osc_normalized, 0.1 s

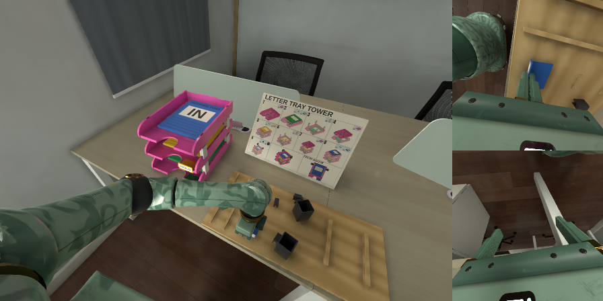R 169 -326 725, 41 0 -91, -2 100 -1, 110. L 396 47 791, -1 0 -100, 99 -13 -1, 2. Base. Head 20 44. Camera 134 28 1404, 68 25 -69, 34 -94 0

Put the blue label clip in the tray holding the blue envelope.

[0.000, 0.000, 0.000, 0.000, 0.000, 0.000, -1.00, 0.014, 0.030, 0.097, 0.000, 0.000, 0.000, 1.00, 0.000, 0.000, 0.000, 0.000, 0.000]
